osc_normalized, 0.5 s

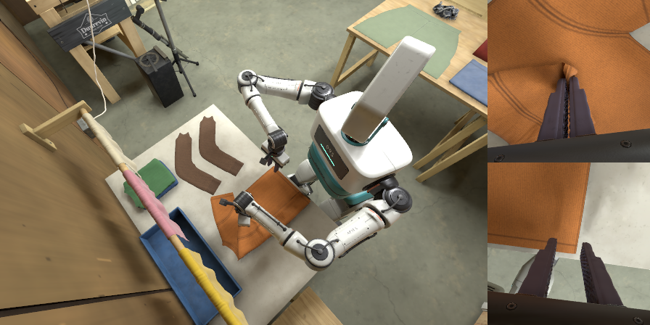R 293 -130 57, 0 0 -100, 33 -94 0, 33. L 503 38 18, 0 0 -100, -43 -90 0, 4. Base. Camera 566 283 1152, -12 -40 -91, -93 37 -4

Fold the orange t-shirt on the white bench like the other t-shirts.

[0.000, 0.000, 0.000, 0.000, 0.000, 0.000, 0.48, 0.003, 0.050, 0.090, -0.001, -0.001, 0.046, 0.99, 0.000, 0.000, 0.000]
